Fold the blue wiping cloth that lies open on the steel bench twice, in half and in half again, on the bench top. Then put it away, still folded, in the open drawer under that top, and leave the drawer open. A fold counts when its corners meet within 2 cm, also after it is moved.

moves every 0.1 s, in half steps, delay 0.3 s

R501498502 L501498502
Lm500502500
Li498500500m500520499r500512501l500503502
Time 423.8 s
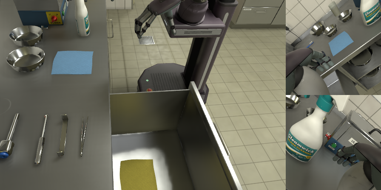C547 R450612522500600500401500486114t515476637i521609641m504609641r487610636l472611618e554520560 L519600426500600500599500514114t515524637i521391641m504391641r487390636l472389618e598508492

Li496500500m500553482r501549491l498528508
Li495500500m502565459r502571464l501567494
Li496500500m503549444r504560438l505576460
Lr503529451l507546439
Lr501506472l504512453
Lm500501494r500500490l502499483
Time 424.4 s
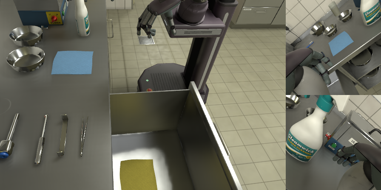C547 R450612522500600500401500486114t515476637i521609641m504609641r487610636l472611618e554520560 L519600426500600500599500514088t515525637i516391641m505453611r489453614l471441622e598508491

Lt500499500i500501500l501499494
L479502503500502503500t500489502i500512500
L443510504498504507500t500487502i500512500
L413516504498506510500t500485502i500512500
L399520503499506511500i500512500
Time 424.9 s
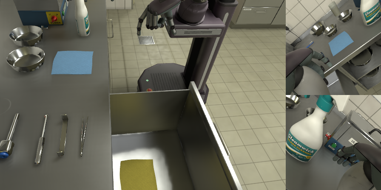C547 R450611522500600500401500486114t515476637i521609641m504609641r487610636l472611618e554520560 L518600426500600500599500514078t515523638i515394641m507465580r491468570l478469563e598508491

L399520503498506513500i500512500
L400520504498506513500i500512500
L405520503498504513500t500496498i500512500
L409522502498504513500t500491499i500512500
L412522502498504513500t500489500i500512500
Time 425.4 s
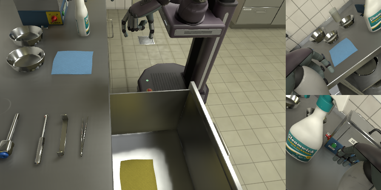C547 R450612522500600500401500486114t515476637i521609641m504609641r487610636l472611618e554520560 L500604426493600500599507510052t515507641i515413641m507465580r491468570l478469562e587509485

L415522502498506513500t500489500i500505500
L419522504499506511500t500490500i500505500
L423522503500504513500t500492500
L426522503500504513500t500493500
L430522502499504514500t500503500i500503500
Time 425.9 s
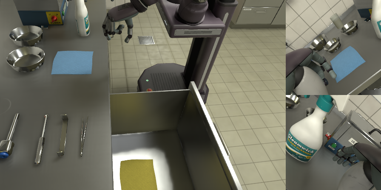C547 R450612522500600500401500486114t515476637i521609641m504609641r487610636l472611618e554520560 L479609426485599499599515506032t515494640i515429641m507465580r491468570l478469562e569510480

L433524502498504513500t500499500i500507499m500500498r500500498l500499499
L436524502499504511500t500499500i499500500m500500501r501500500l500500501
L439524503499504511500t500496500i500498500m500500501l500500501
L442524503500504513500t500500499i500497500r500500501
L444526503500504513500t499498500i500498500
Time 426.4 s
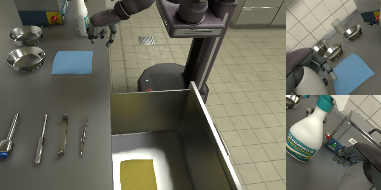C547 R450612522500600500401500486114t515476637i521609641m504609641r487610636l472611618e554520560 L463614426476597499597524503024t515489640i515435640m507465579r491468569l478468562e555514476

L448528500499502511500t500498500i500499500
L449528502499502511500
L452526502499502511500
L456528501499502511500
L459528501500504513500
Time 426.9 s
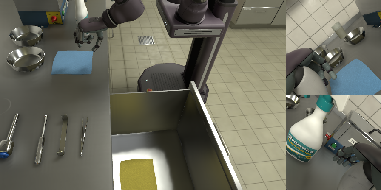C547 R450612522500600500401500486114t515476637i521609641m504609641r487610636l472611618e554520560 L450620426469595500595531500022t515485640i515432640m507465580r491468570l478469563e545521471

L470522502
L483512502
L494502502500500503500
hold
hold
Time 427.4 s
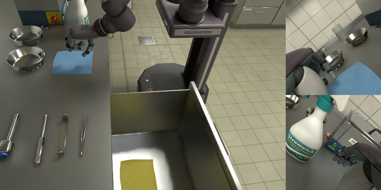C547 R450612522500600500401500486114t515476637i521609641m504609641r487610636l472611618e554520560 L440627426462592501592538498021t515485640i515431640m507465580r491468570l478469563e538528466

hold
hold
L503496503
L504494505
hold
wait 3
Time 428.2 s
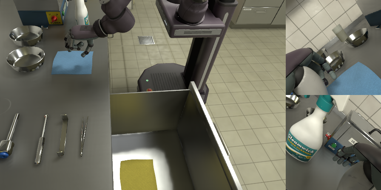C547 R450612522500600500401500486114t515476637i521609641m504609641r487610636l472611618e554520560 L440627426461592501592539498021t515485640i515431640m507465580r491468570l478469563e539528466

L501500502
L501504502
L503508503
L501512504
L501512504
L500512503
L501512502
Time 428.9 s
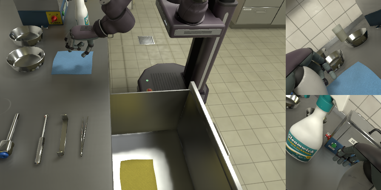C547 R450612522500600500401500486114t515476637i521609641m504609641r487610636l472611618e554520560 L440627426461592501592539498021t515485640i515431640m507465580r491468570l478469563e538528465

L501512502
L501512502
L501512502
L503512503
L503512503
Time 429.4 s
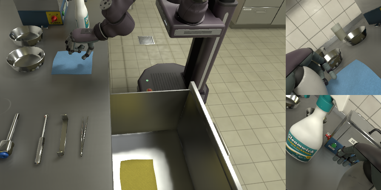C547 R450612522500600500401500486114t515476637i521609641m504609641r487610636l472611618e554520560 L440631426461592501592539498021t515485640i515431640m507465580r491468570l478469563e537530464

L503512503
L501512502
L501510502
L501510502
L501510502
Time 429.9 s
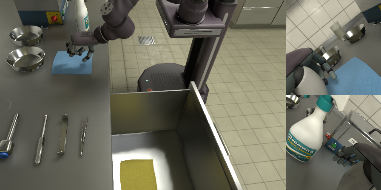C547 R450612522500600500401500486114t515476637i521609641m504609641r487610636l472611618e554520560 L440634426461592501592539498021t515485640i515431640m507465580r491468570l478469563e537532463

L501512502
L501496502
hold
Lt499503500
L503496503
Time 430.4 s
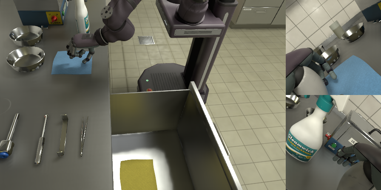C547 R450611522500600500401500486114t515476637i521609641m504609641r487610636l472611618e554520560 L440636426461592501592539498020t515483639i515431640m507465580r491468570l478469563e536533462

Lt499503500
hold
L507498499
L519500497500500503500t500501501
L536500493500502506500
L553500488498502507500
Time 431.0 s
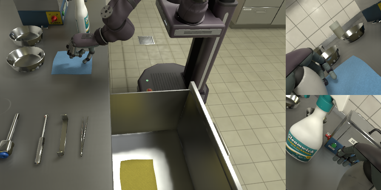C547 R450612522500600500401500486114t515476637i521609641m504609641r487610636l472611618e554520560 L440635426461592501592539498022t515485639i515431640m507465580r491468570l478469563e536533462

L566500485499502508500t500503500
L573500484499500508500
L576500484501500510500
L575500486t500504500
L569500488501500507500
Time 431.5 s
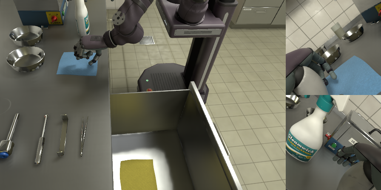C547 R450612522500600500401500486114t515476637i521609641m504609641r487610636l472611618e554520560 L449635424457590501590543497019t515483640i515431640m507465580r491468570l478469563e541531460

L556498491500500506500t500505500
L540494497501500507500t500505501
L527486501501500510500
L527482516502500511500
L544486541501500510500
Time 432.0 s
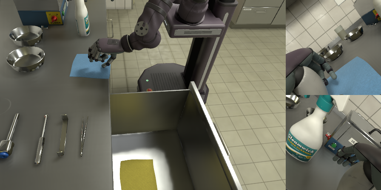C547 R450612522500600500401500486114t515476637i521609641m504609641r487610636l472611618e554520560 L463635421452588501588548498021t515484639i515431640m507465580r491468570l478469563e549529458

L559492565t500498499
L564498580500502506500t500497499
L553510576500500506500
L531530563501500507500
L510540542501500507500t500499500
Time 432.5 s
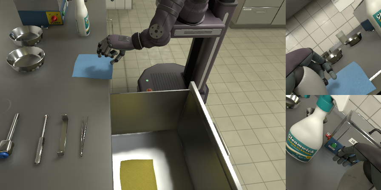C547 R450612522500600500401500486114t515476637i521609641m504609641r487610636l472611618e554520560 L471633428447585501585553498024t515487640i515431640m507465580r491468570l478469563e554526459

L496536522
L481520509
L467510499
L463502497
L475500498
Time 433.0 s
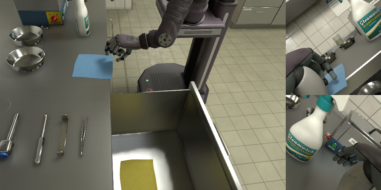C547 R450612522500600500401500486114t515476637i521609641m504609641r487610636l472611618e554520560 L475639438443582501582557498022t515485639i515431640m507465580r491468570l478469563e555527458

hold
hold
hold
L504498507
L505498512t500496500i500505500
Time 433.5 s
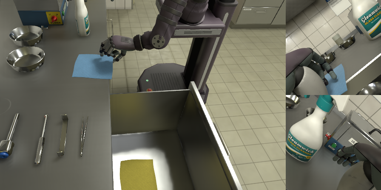C547 R450612522500600500401500486114t515476637i521609641m504609641r487610636l472611618e554520560 L469640437443582501582557498021t515485639i515431640m507465580r491468570l478469563e552529457

L506492510
L504486507t500496500i500505500
L504482505t500496500i500505500
L503482503t500496500i500505500
L504486502t500496500i500505500
L504492502t500496500i500505500
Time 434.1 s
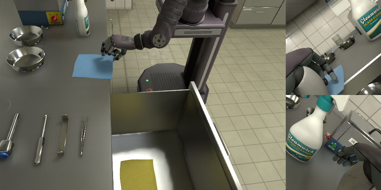C547 R450612522500600500401500486114t515476637i521609641m504609641r487610636l472611618e554520560 L470639438443582501582557498015t515481639i515436640m507465580r491468570l478469563e553528458

L507496502t500496500i500505500
L507496502t500496500i500505500
L507496502t500496500i500505500
L507498502t500496500i500505500
L507498502t500496500i500505500
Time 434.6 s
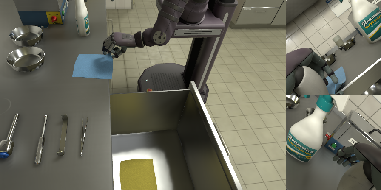C547 R450612522500600500401500486114t515476637i521609641m504609641r487610636l472611618e554520560 L471637439443582501582557498006t515475639i515443641m507465580r491468570l478469563e554527459

L508498501t500496500i500505500
L508498501t499496500i500506500
L507498502t499496500i500506500
L505498503t500495500i501507499
Lt500493500i500503499
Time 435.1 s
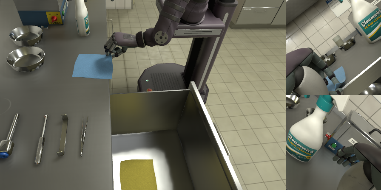C547 R450612522500600500401500486114t515476637i521609641m504609641r487610636l472611618e554520560 L472637439443582501582557498000t516470640i515451641m507465580r491468570l478469563e555526459

Lt500495499i501506498
Lt501490497i502511496m500500498r500500498l500500498
Lt501487495i503516493m500500496r500500496l500500497
Lt501485495i503517493l500500497
Lm500500496r500500496l500500497
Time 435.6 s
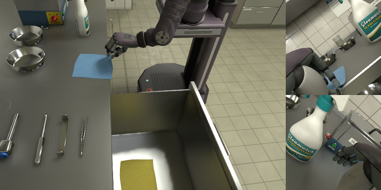C547 R450612522500600500401500486114t515476637i521609641m504609641r487610636l472611618e554520560 L473637439443582501582557498000t515468641i515452642m507465580r491468570l478469563e555526459

L500496503499502498500i502515493m500500496r500499496l500499497
L491480502499504493500m500500496l500499497
L479460503500506487500m500500496r500499497l500499497
L466448503498508483500m500500496r500499497l500499497
L457444505499508480500m500500496r500499497l500499497
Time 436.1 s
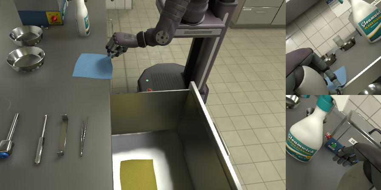C547 R450612522500600500401500486114t515476637i521609641m504609641r487610636l472611618e554520560 L472637439443582501582557498000t516468640i517455642m507465574r491468564l478468558e555526459

L449450505499508480500m500499496r500499497l500499497
L440458504497508479500m500499497r500499498l499499498
L433472502497508479500m500499497r500498498l499499499
L432488504496508480500m500499498l499498499
L435504504497506484500
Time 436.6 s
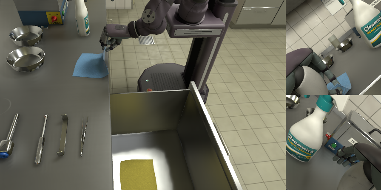C547 R450612522500600500401500486114t515476637i521609641m504609641r487610636l472611618e554520560 L466628439453588504588547493000t515467640i515455642m507464568r491466560l478466554e556520466

L439518505497504487500
L449524505498504489500
L457530505
L469532503499502496500
L477534504
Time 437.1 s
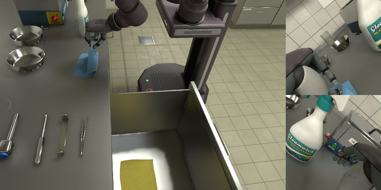C547 R450612522500600500401500486114t515476637i521609641m504609641r487610636l472611618e554520560 L452627439466594505593534487000t514467640i515455642m507462566r491464558l477464552e548522468

L486522502499500498500
L494510502
hold
hold
hold
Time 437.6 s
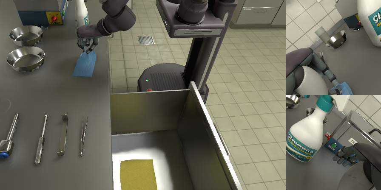C547 R450612522500600500401500486114t515476637i521609641m504609641r487610636l472611618e554520560 L445634440470595505594530485000t514467640i515455642m507462566r491464558l477464552e540527466

L500498503
L495496504t501494498i501506496m500500502r500501502l500501502
L493496504500500503500t501508500i500489499m500501505r500503507l501503507
L490494504501500504500t501517500i500481498m500504510r500502508l500502507
L490492504500500506500t502519500i500478499m500502510r500501507l501503508
L490488504501500507500t500512500i499485500r500501506
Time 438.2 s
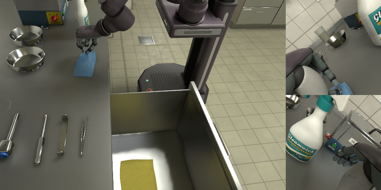C547 R450612522500600500401500486114t515476637i521609641m504609641r487610636l472611618e554520560 L444634440470595504594530485000t514467639i515452642m507463568r491465560l477466554e539527466

L490480504501500510500t500504500i500494500m499499505
L490470504502500511500l500500501
L491468502502500511500m500500502
L493472501
L497482487500500506500
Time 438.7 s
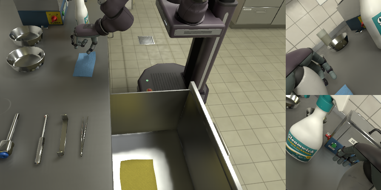C547 R450612522500600500401500486114t515476637i521609641m504609641r487610636l472611618e554520560 L441631440465594505592535486022t515485640i515431640m506465580r491468570l478469562e540528465

L501490470500498503500
L508498442
L514502419500494500500
L520506395500494500500
L522510388500492500500
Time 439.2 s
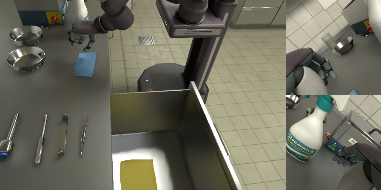C547 R450612522500600500401500486114t515476637i521609641m504609641r487610636l472611618e554520560 L440628437461592505591539486022t515485640i515431640m507465580r491468570l478468563e541528465

L519510415
hold
hold
hold
hold
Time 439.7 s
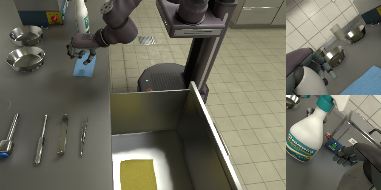C547 R450612521500600500401500486114t515476637i521609641m504609641r487610636l472611618e554520560 L443630417461592504592539490022t515485640i515431640m507465580r491468570l478468563e539534459

L494508505
L487520506
L488528508
L497528505
L511516509
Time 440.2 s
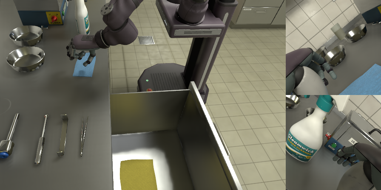C547 R450611522500600500401500486114t515476637i521609641m504609641r487610636l472611618e554520560 L443631416461592504592539490022t515485640i515431640m507465580r491468570l478468563e538535459

L523508517500500503500
L540500528
L554500538501500504500
L559498547501500504500e536470508
L556498552501500504500t501503500
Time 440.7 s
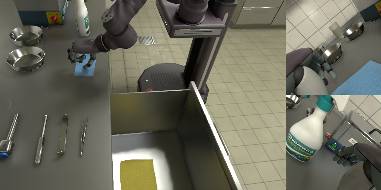C547 R450612522500600500401500486114t515476637i521609641m504609641r487610636l472611618e554520560 L444635418461592504591539490020t515483639i515431640m507465580r491468570l478468563e538537457

L552498558501500504500
L548500562501500504500t501503500
L542500564501500504500t501504501
L535500568501500504500
L527500571501500504500
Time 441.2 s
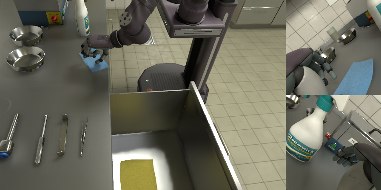C547 R450612522500600500401500486114t515476637i521609641m504609641r487610636l472611618e554520560 L455635428458591504590542491020t515483639i515431640m507465580r491468570l478468563e546530459

L520500575501500504500
L511500577501502504500
L506500577501502504500t502504500
L499500578501502504500
L493500575501500504500
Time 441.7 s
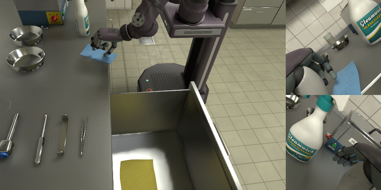C547 R450612522500600500401500486114t515476637i521609641m504609641r487610636l472611618e554520560 L461635443455589504589545491021t514484640i515431640m507465580r491468570l478468563e552525462

L491500563
L492498546501500504500t501503501
L497488527501500507500
L506478513501500510500
L534478500501500510500
